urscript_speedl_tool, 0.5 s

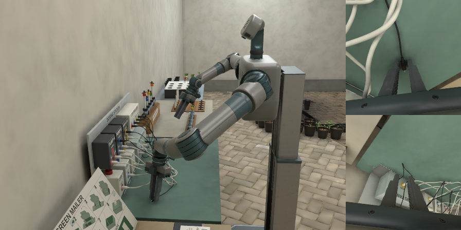R 10 692 2081, -50 82 -28, 49 0 -87, 22. L -116 870 1383, -16 97 -18, 75 0 -66, 22. Base. Camera 887, -1 31 95, 100 3 0

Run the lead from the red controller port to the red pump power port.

speedl(in_tool([0.000, 0.000, 0.000, 0.00, 0.00, 0.00]), a=5) # right
rq_move(211) # right
speedl(in_tool([0.000, 0.000, 0.002, 0.00, 0.00, 0.00]), a=5) # left
rq_move(255) # left
set_base([0.000, 0.000, 0.000])
